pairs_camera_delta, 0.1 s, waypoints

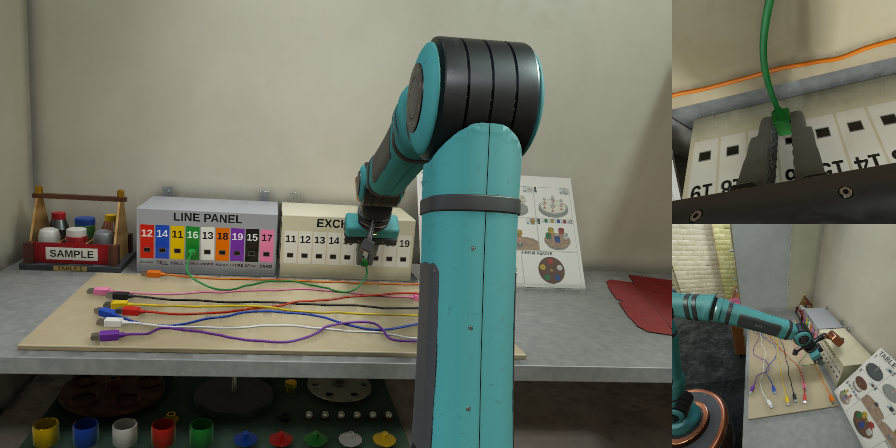R 64 78 1278, -10 69 71, -99 -5 -10, 14. Camera 381, 6 -98 -19

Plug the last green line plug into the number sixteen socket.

position x=+0 y=+0 z=+2 rotation rx=+0.1 ry=-0.3 rz=+0.0 grip=-14
